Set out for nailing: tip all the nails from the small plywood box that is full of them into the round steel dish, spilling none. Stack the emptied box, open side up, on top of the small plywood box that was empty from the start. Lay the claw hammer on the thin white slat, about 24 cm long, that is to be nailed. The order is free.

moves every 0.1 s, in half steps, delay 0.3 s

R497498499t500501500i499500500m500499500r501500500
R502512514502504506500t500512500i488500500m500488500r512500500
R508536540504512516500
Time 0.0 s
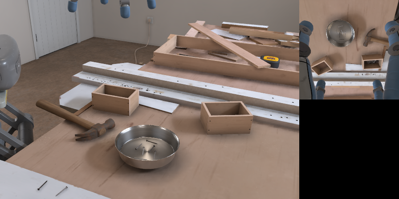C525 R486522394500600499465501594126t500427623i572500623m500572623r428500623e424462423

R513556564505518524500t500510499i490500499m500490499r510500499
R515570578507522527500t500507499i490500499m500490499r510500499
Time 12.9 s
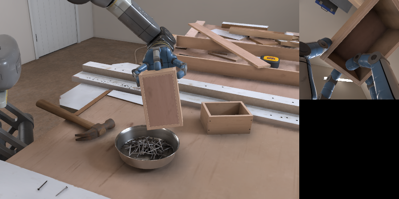C525 R510562414494518402597476490071t500458623i503500611m500542623r476500621e457515456

R527494519552510464500m508454477r506509498
R530498520551512462500m508454476r506509498
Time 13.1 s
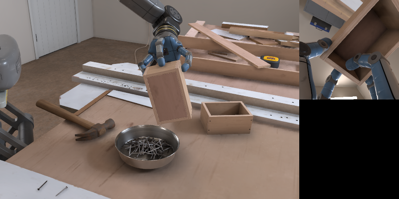C525 R513561416495539408592466480071t500458623i503500611m500542623r476500621e456508455

R530498520551514462500m508454476r506509498
R532498519552516464500m508454476r506509498
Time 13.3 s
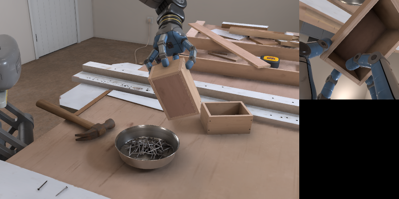C525 R517561418498557418586459469071t500458623i503500611m500542623r476500621e455503453

R532498519553518466500m508454476r506509498
R530500520553518466500m508454476r506509498
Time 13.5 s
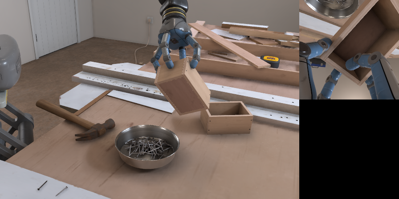C525 R520561421503571430577454457071t500458623i503500611m500542623r476500621e454498450

R530504520551520466500m508454476r506509498
R532508519551522466500m508454476r505509498
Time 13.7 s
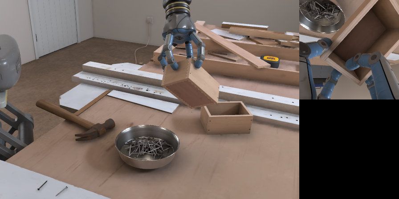C525 R524562424509583445568454442071t500458623i503500611m500542623r476500621e454495447

R534512521551522466500m508454477r505509499
R534514521550524464500m508454477r505509499
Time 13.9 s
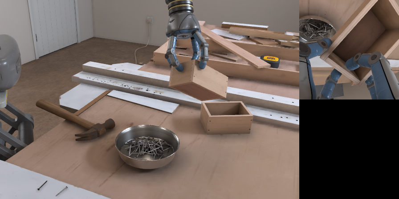C525 R528563427517590461557459429071t500458623i503500611m500542623r476500620e453491444

R537520522548528465500m508454477r506509499
R538526524545528467500m508454476r506509498
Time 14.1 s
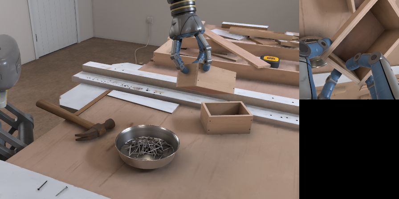C525 R532564429526594476546467418071t500458623i503500611m500542623r476500620e452490441

R534532525537526470500m508454476r506509498
R527534524531524475500m508454476r506509498
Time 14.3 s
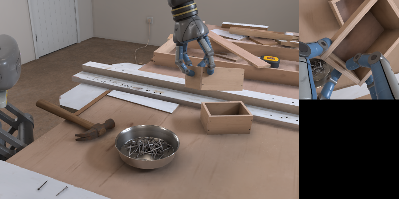C525 R537566432536593490533477408071t500458623i503500611m500542623r476500620e452489439

R521532520524520479500m508454477r506509499
R514530514519518484500m508454477r506509499
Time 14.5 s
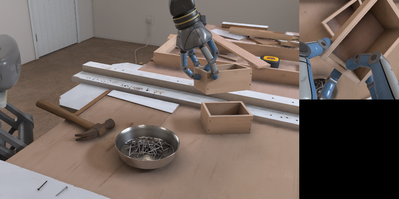C525 R541570435546589499521488403071t500458623i503500611m500542623r476500620e452490438

R505518507511510489500m508454477r506509499
R499506503m508454476r506509498
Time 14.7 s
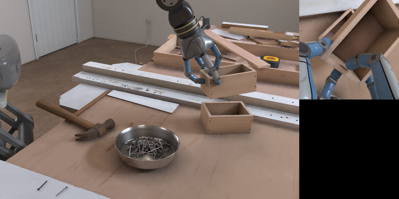C525 R543572437552585503514495401071t500458623i503500611m500542623r476500620e453491438

Rm508454476r506509498
R498498501500500500500m508454477r506509499
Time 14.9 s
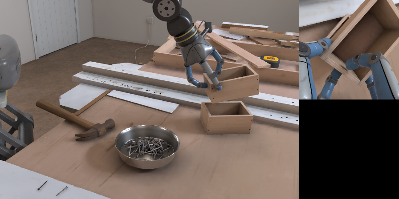C525 R545576439557582505508500400071t500458623i503500611m500542623r476500621e454494438

Rm508454477r506509499
Rm508454477r506509499
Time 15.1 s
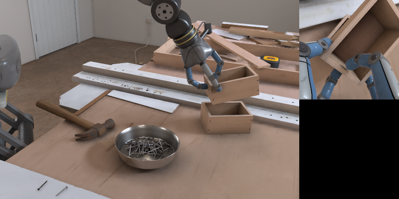C525 R545576439557582505508500400071t500458623i503500611m500542623r476500620e454494438

Rt501530490i503500501m508457479r503509500
R497500499t501526492i508500504m508462484r499508501
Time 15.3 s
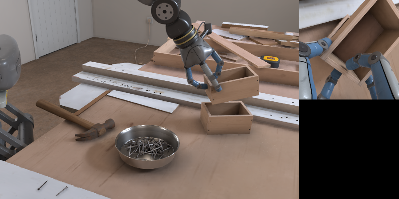C525 R545576439557582505508500400071t500458623i503500611m500542623r476500621e454494438

R497506497t501523494i510500505m508465487r497508501
R497508497t501521495i510500505m508468489r497507501
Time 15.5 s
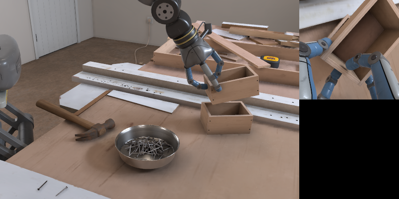C525 R545576439557582505508500400071t500458623i503500611m500542623r476500621e454494438

R497508499t501520495i508500503m507470490r499507500
R497508499t501519496m507472491r499507500
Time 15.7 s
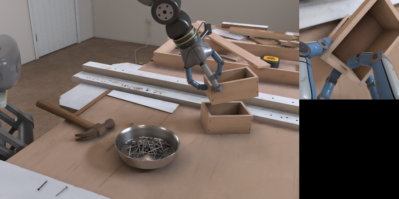C525 R545577439557582505508500400071t500458623i509500614m500542623r474500622e454494438

R499508498t501518496i504500501m507473492r500507500
R499506498m507473493r499507500
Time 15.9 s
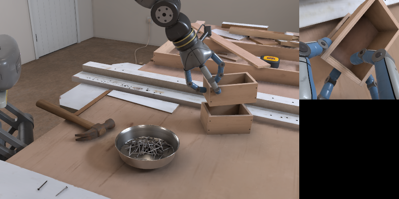C525 R545578439557582505508500400072t500458623i514500617m500543623r472500622e454495438

R498504501t501517497i502500501m507474493r500506500
Rt501517497m507474493r499506500
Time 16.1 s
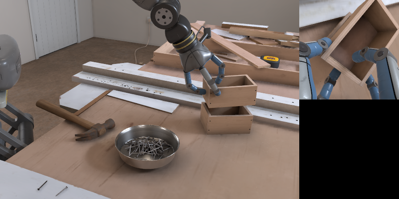C525 R545579439557582505508500400072t500457623i516500617m500543623r471500622e455496438

R497498499i502500501m507475494r500506500
Rt501517497m506474493r500506500
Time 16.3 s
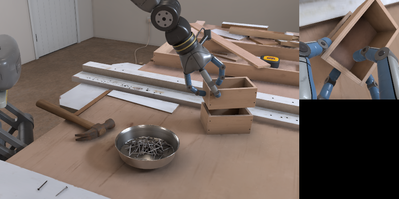C525 R545580438557582505508500400072t500457623i517500618m500543623r471500622e455496438

Ri501500500m506474493r500506500
Rt501516497m506474493r500506500
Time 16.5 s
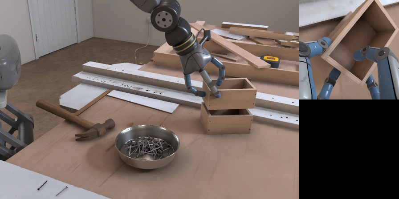C525 R545580439557582505508500400072t500457623i518500618m500543623r471500622e455496438

Rt501516497m506474493r500506500
R500500500t501516497m506474493r500506500
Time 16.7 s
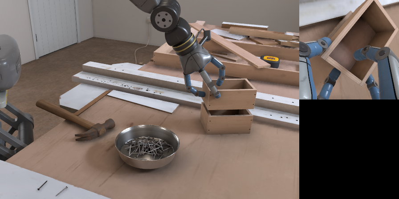C525 R545580439557582505508500400072t500457623i519500618m500542623r470500622e455496438

R500504500t501516497m506474493r500506500
R500506500498500501500t501516497m506474493r500506500
R500508500m506474493r500506500
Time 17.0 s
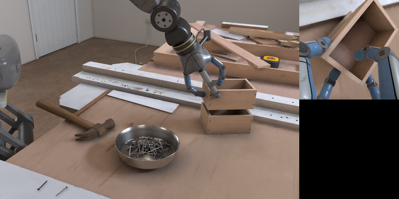C525 R545581439557582505508500400072t500457623i519500618m500542623r470500622e455496438

R500508500500498500500m506474493r500506500
R499508498500498500500m506474493r500507500
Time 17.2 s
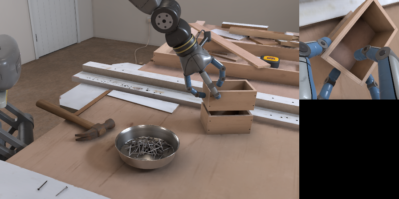C525 R545582439557582504508500400072t500457623i519500618m500542623r470500622e455497438

R499508498m506474493r500507500
R497508499m506474493r500507500
